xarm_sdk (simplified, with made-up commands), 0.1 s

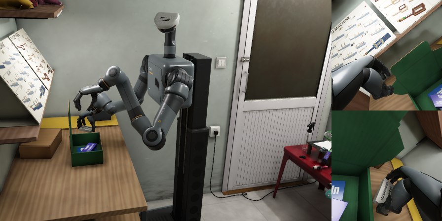R 467 -204 92, -2 -10 -99, 73 -68 5, 75, tips 16 4 124, 28 95 125, 6 96 125, -16 90 121. L 502 66 313, 25 -6 -97, -96 14 -25, 28, tips 17 -24 124, 26 -69 125, 6 -69 125, -15 -69 121. Base. Camera 639 1490 807, -34 -88 -34, -94 35 4
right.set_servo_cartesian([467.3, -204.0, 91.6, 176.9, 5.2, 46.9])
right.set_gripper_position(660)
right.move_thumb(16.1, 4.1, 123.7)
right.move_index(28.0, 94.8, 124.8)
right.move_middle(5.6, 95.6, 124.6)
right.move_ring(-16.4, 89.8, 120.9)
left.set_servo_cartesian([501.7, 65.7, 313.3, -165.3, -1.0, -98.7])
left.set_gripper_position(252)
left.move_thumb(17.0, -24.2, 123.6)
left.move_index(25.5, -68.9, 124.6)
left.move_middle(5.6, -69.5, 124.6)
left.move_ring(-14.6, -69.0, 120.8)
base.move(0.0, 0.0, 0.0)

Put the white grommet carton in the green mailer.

right.set_servo_cartesian([473.1, -152.3, 91.5, 177.6, 4.9, 53.9])
right.set_gripper_position(528)
right.move_thumb(17.5, 19.0, 123.5)
right.move_index(27.0, 85.8, 125.9)
right.move_middle(5.6, 90.5, 124.6)
right.move_ring(-15.9, 88.9, 120.9)
left.set_servo_cartesian([501.8, 65.7, 313.2, -165.3, -1.0, -98.7])
left.set_gripper_position(249)
left.move_thumb(16.5, -24.7, 124.1)
left.move_index(25.3, -68.7, 124.7)
left.move_middle(5.6, -68.8, 124.1)
left.move_ring(-15.0, -68.9, 120.9)
